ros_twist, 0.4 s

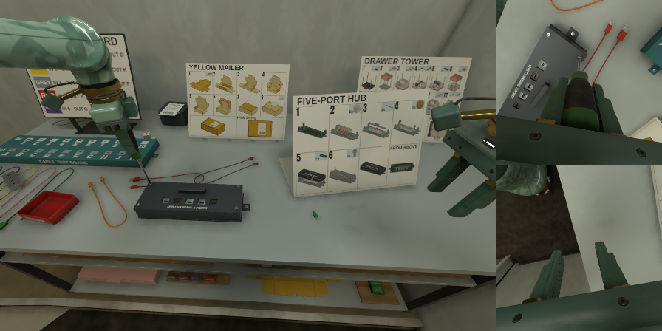R 378 -313 230, 0 -1 -100, 100 -1 0, 39. L 539 317 193, 0 1 -100, 92 39 0, 29. Base. Camera 172 4 475, 74 3 -68, 5 -100 0

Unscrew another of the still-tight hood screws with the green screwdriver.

right_twist: {linear: {x: 0.000, y: 0.000, z: 0.000}, angular: {x: 0.00, y: 0.00, z: 0.00}}
right_gripper: {position: 0.039}
left_twist: {linear: {x: 0.000, y: 0.001, z: 0.004}, angular: {x: 0.00, y: 0.01, z: -1.98}}
left_gripper: {position: 0.019}
cmd_vel: {linear: {x: 0.000, y: 0.000}, angular: {z: 0.000}}
